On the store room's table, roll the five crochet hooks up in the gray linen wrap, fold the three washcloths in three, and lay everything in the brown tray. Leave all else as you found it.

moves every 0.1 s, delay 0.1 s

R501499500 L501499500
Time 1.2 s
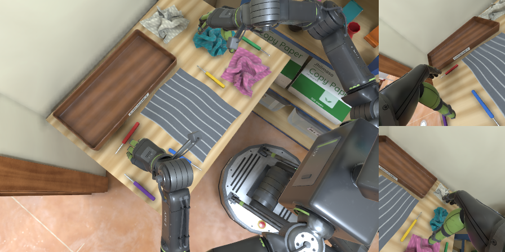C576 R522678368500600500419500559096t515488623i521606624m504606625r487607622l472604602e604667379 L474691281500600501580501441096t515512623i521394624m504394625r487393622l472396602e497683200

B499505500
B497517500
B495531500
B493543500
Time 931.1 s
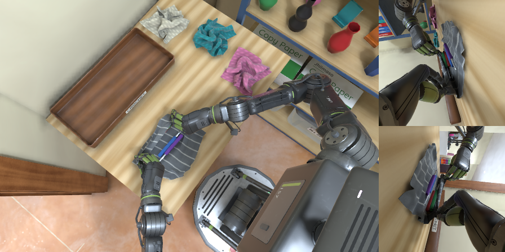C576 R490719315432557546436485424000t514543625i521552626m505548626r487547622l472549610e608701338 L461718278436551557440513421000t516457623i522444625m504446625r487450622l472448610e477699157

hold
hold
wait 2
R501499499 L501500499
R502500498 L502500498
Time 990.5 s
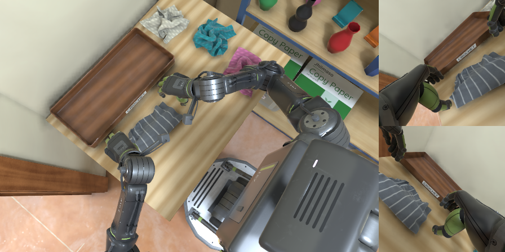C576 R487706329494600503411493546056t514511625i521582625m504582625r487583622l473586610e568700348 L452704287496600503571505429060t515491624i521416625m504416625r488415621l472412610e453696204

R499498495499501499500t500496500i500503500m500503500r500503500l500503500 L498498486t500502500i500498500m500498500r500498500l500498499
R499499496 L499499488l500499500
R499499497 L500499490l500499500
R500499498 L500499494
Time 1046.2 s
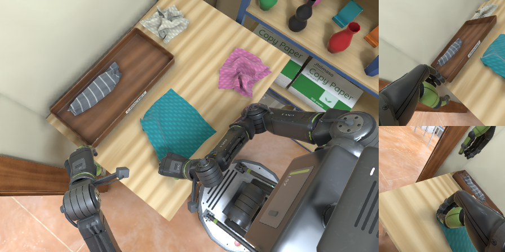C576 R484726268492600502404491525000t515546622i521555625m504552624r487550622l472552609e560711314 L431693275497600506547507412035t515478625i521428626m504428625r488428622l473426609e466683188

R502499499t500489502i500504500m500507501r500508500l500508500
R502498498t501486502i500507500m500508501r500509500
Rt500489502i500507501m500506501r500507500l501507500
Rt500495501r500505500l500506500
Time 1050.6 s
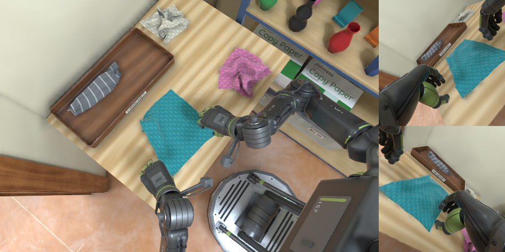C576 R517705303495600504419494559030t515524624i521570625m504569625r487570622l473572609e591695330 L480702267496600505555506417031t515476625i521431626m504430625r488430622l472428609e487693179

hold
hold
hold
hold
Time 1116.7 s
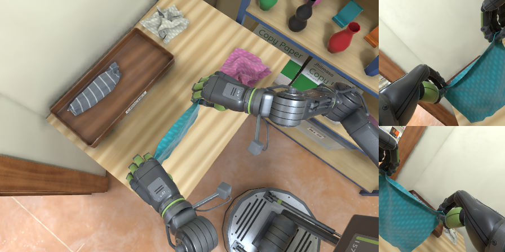C576 R507655309455587520421450535000t516542623i521555625m504551625r488548621l473550610e607669314 L476657269468587538556550434000t516457622i521443625m504443624r487446622l472445609e504676176

hold
hold
hold
B504500500
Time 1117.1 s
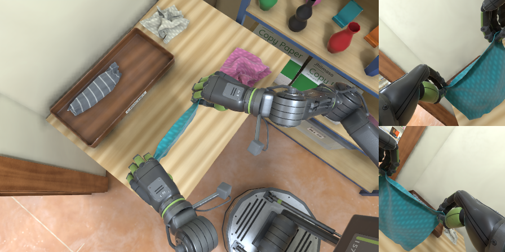C576 R507655309455587520421450535000t516542623i521555625m504551625r488548621l473550610e607669314 L476657269468587538556550434000t516457622i521443625m504443624r487446622l472445609e504676176

B511500500
B521500499
L498501502 B530500499
B538500499
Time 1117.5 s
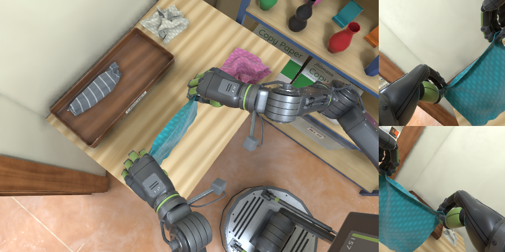C576 R503654313454587520421450535000t516542623i521555625m504551625r488548621l473550610e603669316 L472657273468587538556550434000t516457622i521443625m504443624r487446622l472445609e501676178

B545500499
R500499500 B550500499
B552500499
B554500499
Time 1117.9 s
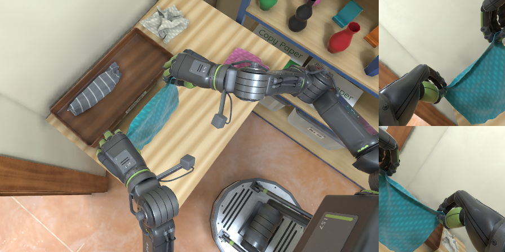C576 R484655327455587520421450535000t516542623i521555625m504551625r488548621l473550610e584669330 L454657287468587538556550434000t516457622i521443625m504443624r487446622l472445609e481676193

B554500499
B552500499
B548500499
B543500499
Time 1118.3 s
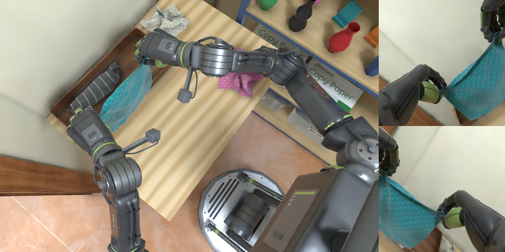C576 R468655339455587520421451536000t516542623i521555625m504551625r488548621l473550610e571669341 L438657299469587538556549433000t516457622i521443625m504443624r487446622l472445609e468676204

B536500499
B529500499
B520500500
B510500500
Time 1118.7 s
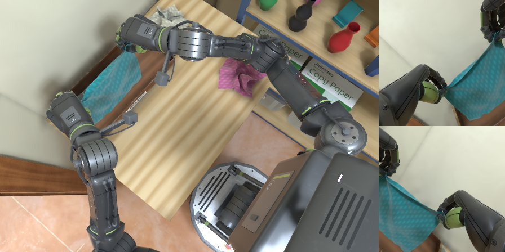C576 R457655348455587520421450536000t516542623i521555625m504551625r488548621l473550610e559669351 L426657309469587538556549433000t516457622i521443625m504443624r487446622l472445609e454676214

hold
hold
hold
hold
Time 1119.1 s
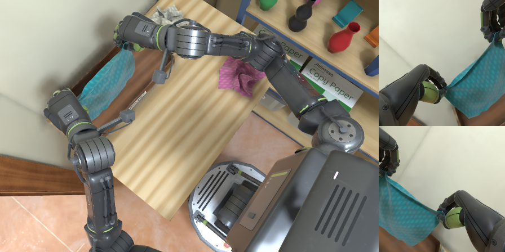C576 R457654348455587521421450536000t516542623i521555625m504551625r488548621l473550610e557669352 L426656309468587538555550433000t516457622i521443625m504443624r487446622l472445609e452676215

hold
hold
hold
hold
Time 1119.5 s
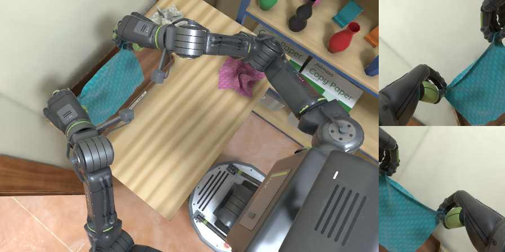C576 R456655349455587520421450536000t516542623i521555625m504551625r488548621l473550610e556669352 L425657309469587538556550433000t516457622i521443625m504443624r487446622l472445609e453676215

hold
hold
hold
hold
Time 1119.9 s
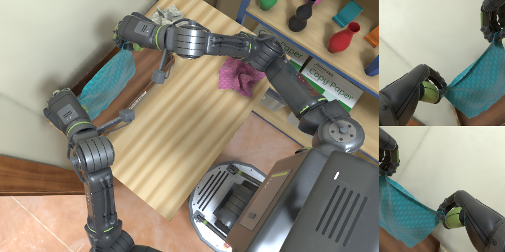C576 R456655349455587521421450536000t516542623i521555625m504551625r488548621l473550610e556669352 L426657309468587538556550433000t516457622i521443625m504443624r487446622l472445609e452676215

hold
hold
hold
hold
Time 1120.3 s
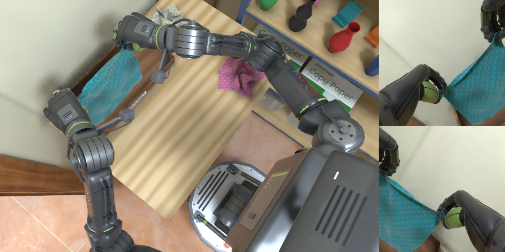C576 R456655349455587521421450536000t516542623i521555625m504551625r488548621l473550610e556669352 L426657309468587538556550433000t516457622i521443625m504443624r487446622l472445609e452676215

hold
hold
R498500500500501500500 L498499501
R495500502500502500500 L494500503500501500500
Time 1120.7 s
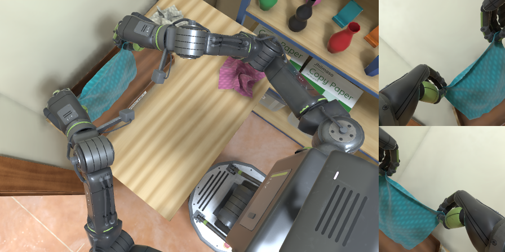C576 R456655349455587521421450536000t516542623i521555625m504551625r488548621l473550610e556669352 L425657309468587538556550433000t516457622i521443625m504443624r487446622l472445609e452676215

R492501503500502500500 L492501504
R491502505500502500500 L490501505500501500500
R490503505500503499500 L489502506500501500500
R489503506500503499500 L488502508500501500500
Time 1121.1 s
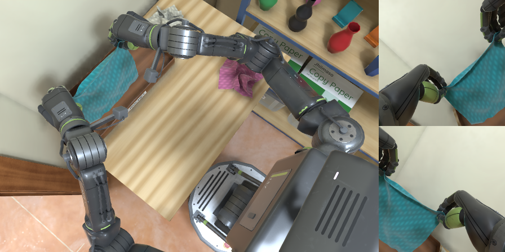C576 R452656351456587522422451539000t516542623i521555625m504551625r488548621l473550610e554669351 L421658312469587538555549432000t516457622i521443625m504443624r487446622l472445609e453676216

R489504507500502500500 L487503508500501500500
R489505508500501500500 L487505508499501500500
R489507508 L487506509
R489507508500501499500 L487507510
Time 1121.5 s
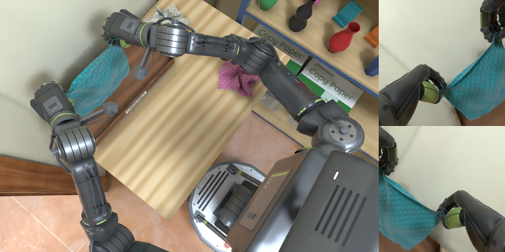C576 R447658354457588523422452541000t516542623i521555625m504551625r488548621l473550610e551668349 L415660315470588538554548431000t516457622i521443625m504443624r487446622l472445609e453675218

R489508508 L488507509500500500500
R490507507499500500500 L488508508
R492509506 L490509507500500499500
R493510505500500500500 L492510506
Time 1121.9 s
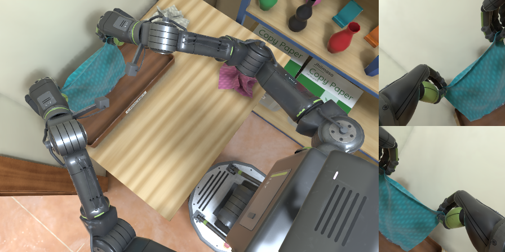C576 R442662358458588522422453542000t516542623i521555625m504551625r488548621l473550610e548668347 L410664320471588537554547431000t516457622i521443625m504443624r487446622l472445609e454674221

R495511504 L495510504500500500500
R497509502 L496511502
R499508501 L498510501
R499506501 L499508501
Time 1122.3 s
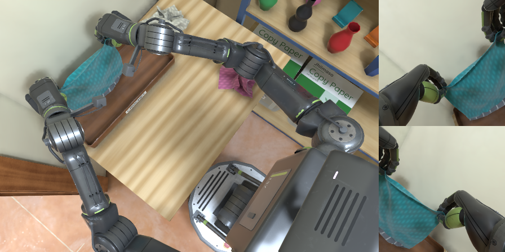C576 R440667360459588522422453542000t516542623i521555625m504551625r488548621l473550610e547670346 L407669322471588537555547430000t516457622i521443625m504443624r487446622l472445609e455675223

R500503500
hold
hold
hold
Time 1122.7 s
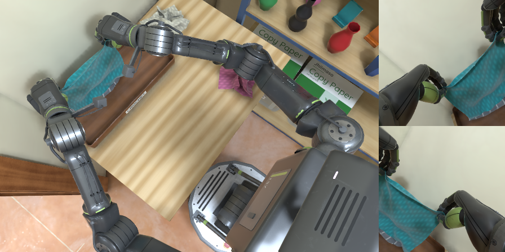C576 R439669360459588522422453542000t516542623i521555625m504551625r488548621l473550610e547671346 L407671322471588537554547431000t516457622i521443625m504443624r487446622l472445609e455676223

hold
hold
L501499499
hold
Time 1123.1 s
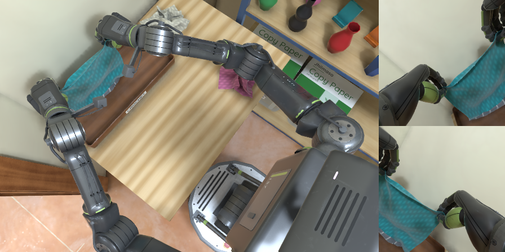C576 R439669360459588522422453542000t516542623i521555625m504551625r488548621l473550610e547671346 L407671322471588537554547431000t516457622i521443625m504443624r487446622l472445609e455676223

hold
hold
hold
hold
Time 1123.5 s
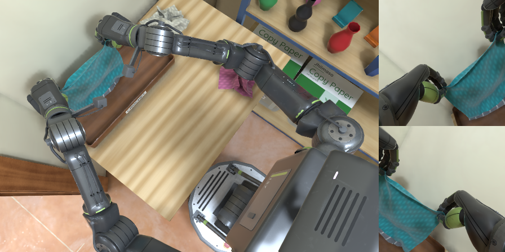C576 R439669360459588522422453542000t516542623i521555625m504551625r488548621l473550610e547671346 L407671322471588537554547431000t516457622i521443625m504443624r487446622l472445609e455676223

hold
hold
hold
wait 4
R503498498 L502498498
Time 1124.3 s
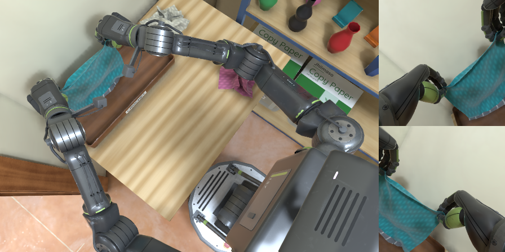C576 R439669360459588522422453542000t516542623i521555625m504551625r488548621l473550610e547671346 L407671322471588537554547431000t516457622i521443625m504443624r487446622l472445609e455676223

R504497497 L504497497
R505497497 L505497496
R506497496 L506497495
R506498495 L506498495
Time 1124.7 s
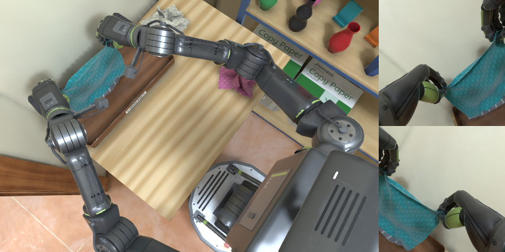C576 R441668359459588522422453542000t516542623i521555625m504551625r488548621l473550610e548672347 L408670321471588537554547431000t516457622i521443625m504443624r487446622l472445609e455677222

R507499495 L507499495
R507500495 L507500495
R507501495 L507502495
R506504495 L507504495
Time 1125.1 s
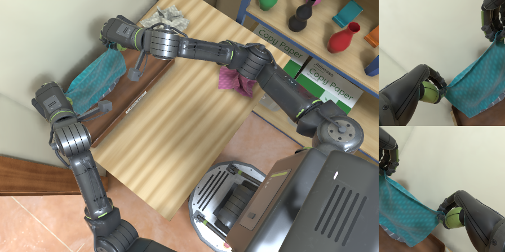C576 R443668357458588522422453542000t516542623i521555625m504551625r488548621l473550610e549673347 L411671319471588537554547431000t516457622i521443625m504443624r487446622l472445609e455678220

R506506496 L506506495
R507507495 L506506495
R508505494e506502503 L507506494
R508505494 L509504494499500500500
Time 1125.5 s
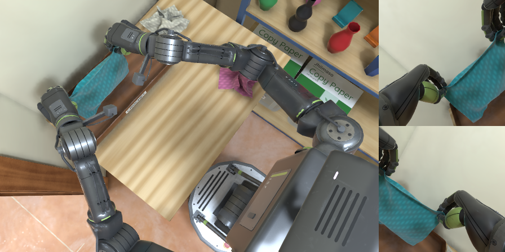C576 R446671355459588522422453542000t516542623i521555625m504551625r488548621l473550610e552675348 L413674317471588537555547431000t516457622i521443625m504443624r487446622l472445609e455681218

R508503494 L509504494
R509504493500500499500 L509504493
R509503493 L509504493
R509504493499500499500 L509504493499500499500
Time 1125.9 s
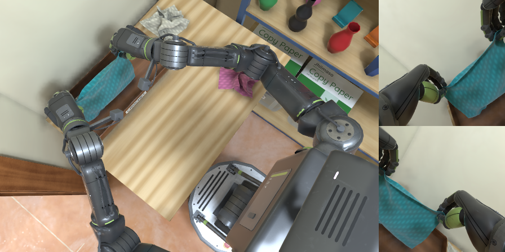C576 R449674352459588522422453542000t516542623i521555625m504551625r488548621l473550610e555677349 L417676314471589536555546430000t516457622i521443625m504443624r487446622l472445609e455684215

R509504493 L509504493
R509504494 L509504494
R509505494500500499500 L509505494
R508505494 L508506494499500499500
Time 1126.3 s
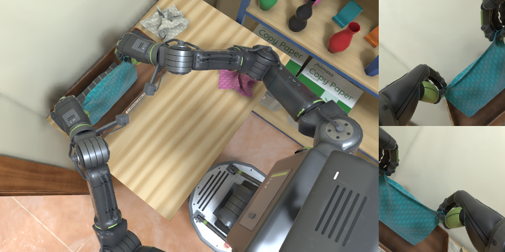C576 R453676350460589522422455542000t516542623i521555625m504551625r488548621l473550610e557679349 L420678312472589536555545430000t516457622i521443625m504443624r487446622l472445609e456687212

R508506493499500499500 L507506494e499502493
R508506494 L507506494499500499500
R507505495500500499500 L508506494
R507505495500500499500 L508506495499500500500
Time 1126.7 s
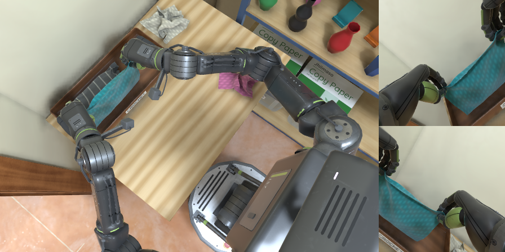C576 R456679348461590521421456542000t516542623i521555625m504551625r488548621l473550610e559681349 L423681309473590535556544429000t516457622i521443625m504443624r487446622l472445609e456688209

R506506495499500499500 L507506495499500500500
R506506495499500499500 L506505496499500499500
R506505495 L505505496
R505505496500499499500 L505505496499501499500
